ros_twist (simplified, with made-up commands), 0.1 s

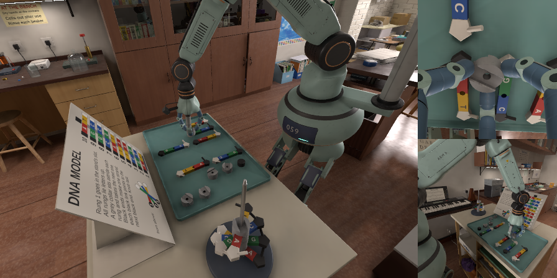R 368 -297 57, 1 0 -100, -65 -76 -1, 31, tips 0 -24 146, 21 12 146, -19 11 147. Base. Camera 754 290 520, -51 -62 -60, -75 66 -5

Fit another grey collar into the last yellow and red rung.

twist: {linear: {x: -0.159, y: -0.161, z: -0.005}, angular: {x: -0.02, y: -0.02, z: -1.05}}
gripper: {position: 0.016}
thumb: {thumb_x: 0.000, thumb_y: 0.000, thumb_z: 0.000}
index: {index_x: 0.000, index_y: 0.000, index_z: 0.000}
middle: {middle_x: 0.000, middle_y: 0.000, middle_z: 0.000}
cmd_vel: {linear: {x: 0.000, y: 0.000}, angular: {z: 0.00}}
